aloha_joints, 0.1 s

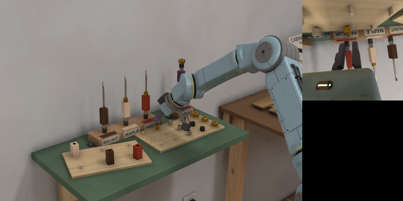R joints 33 49 33 86 -7 17 -39, 749 -97 940, 63 21 -75, -33 94 -1, 18. Torso joints 493. Base. Camera -317 831 1598, 70 -60 -39, -64 -77 1
[0.577, 0.858, 0.573, 1.494, -0.130, 0.300, -0.680, 0.24, 0.493, 0.000, 0.000, 0.000]

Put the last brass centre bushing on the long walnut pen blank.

[0.579, 0.886, 0.571, 1.500, -0.128, 0.265, -0.679, 0.24, 0.493, 0.000, 0.000, 0.000]
